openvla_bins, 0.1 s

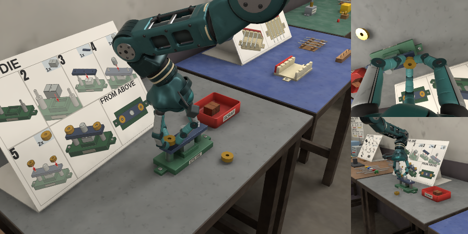R -13 50 831, -1 85 52, -100 0 -1, 22, tips 0 -18 151, 17 10 151, -17 10 151. Base. Camera 549, 0 -86 -52

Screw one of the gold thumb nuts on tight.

128 128 128 128 163 149 43 128 128 128 128 128 128 128 128 128 128 128 128
